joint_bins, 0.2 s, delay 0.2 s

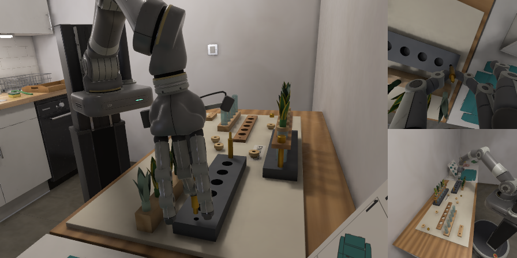R joints 8 51 -9 63 -5 71 4, 777 -138 127, 13 8 -99, 72 -70 4, 8, tips 0 -18 175, 30 94 176, 0 14 178, -30 95 176. Torso joints 811. Camera 1143 -422 380, -74 60 -30, 64 77 -5

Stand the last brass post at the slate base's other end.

127 127 128 130 129 126 129 0 128 128 128 128 128 128 128 128 128 128 128 128 128
